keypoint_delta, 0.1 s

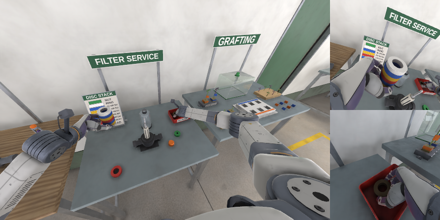R 97 626 672, -39 87 31, 62 0 79, 32, tips 15 14 124, 16 78 125, 6 45 62, -10 42 56, -22 42 51. L -273 384 358, 63 57 52, 63 0 -77, 29, tips 14 -15 124, 16 -78 126, 5 -40 64, -10 -42 57, -22 -41 51. Base. Camera 649, 0 65 76, 100 0 0

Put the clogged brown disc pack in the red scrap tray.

R500507500509500512491500488t502518498i501482497m500500500r500500500l501499501 L500499500491501511510501488t502477495i502525495m500500500r500500500l500500500 B500500500
